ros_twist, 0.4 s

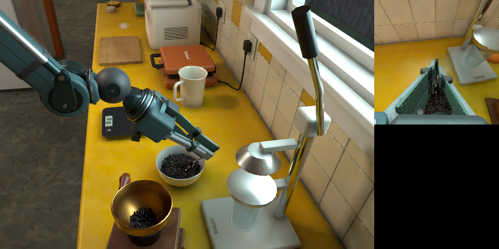R 910 -33 105, 74 -14 -66, -19 -98 0, 7. Camera 721 -634 682, 17 77 -61, 98 -20 3

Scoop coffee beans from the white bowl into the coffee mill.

twist: {linear: {x: -0.028, y: 0.008, z: -0.040}, angular: {x: 0.07, y: 0.43, z: 0.00}}
gripper: {position: 0.000}
